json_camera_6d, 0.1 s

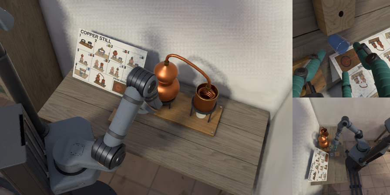R -80 30 1589, -35 2 94, -94 5 -35, 70. Base. Camera 2121, 1 -59 -80
{"arm": {"position": [-0.080, 0.030, 1.589], "rotation": [0.057, 0.998, 0.001, -0.935, 0.054, -0.350], "gripper": 0.070}, "base": [0.000, 0.000, 0.000]}

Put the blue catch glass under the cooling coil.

{"arm": {"position": [-0.091, 0.033, 1.602], "rotation": [-0.011, 1.000, -0.019, -0.915, -0.018, -0.403], "gripper": 0.070}, "base": [0.000, 0.000, 0.000]}
